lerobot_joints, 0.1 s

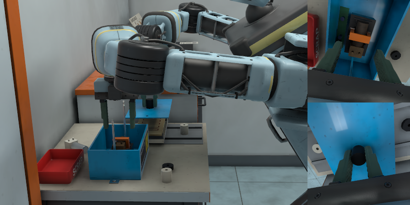R joints 139 47 -103 120 -80 84 -19, 442 -197 906, 0 0 -100, 100 0 0, 23. L joints 131 19 -94 95 99 -88 -14, 500 37 916, 0 0 -100, -100 -1 0, 60. Torso joints 341. Base. Camera 292 1144 1290, 10 -96 -27, -100 -9 -4
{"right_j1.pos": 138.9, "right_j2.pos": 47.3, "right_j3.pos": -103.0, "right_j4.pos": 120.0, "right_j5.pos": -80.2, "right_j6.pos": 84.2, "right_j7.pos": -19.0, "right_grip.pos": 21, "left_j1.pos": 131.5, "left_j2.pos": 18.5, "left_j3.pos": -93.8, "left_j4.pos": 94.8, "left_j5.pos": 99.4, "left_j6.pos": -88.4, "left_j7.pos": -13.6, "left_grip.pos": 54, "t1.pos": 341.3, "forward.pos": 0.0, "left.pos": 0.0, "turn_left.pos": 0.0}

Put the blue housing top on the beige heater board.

{"right_j1.pos": 136.4, "right_j2.pos": 47.0, "right_j3.pos": -106.2, "right_j4.pos": 120.6, "right_j5.pos": -84.3, "right_j6.pos": 80.4, "right_j7.pos": -18.2, "right_grip.pos": 1, "left_j1.pos": 131.5, "left_j2.pos": 18.7, "left_j3.pos": -93.7, "left_j4.pos": 95.1, "left_j5.pos": 99.3, "left_j6.pos": -88.2, "left_j7.pos": -13.4, "left_grip.pos": 54, "t1.pos": 341.0, "forward.pos": 0.1, "left.pos": -0.1, "turn_left.pos": 0.0}
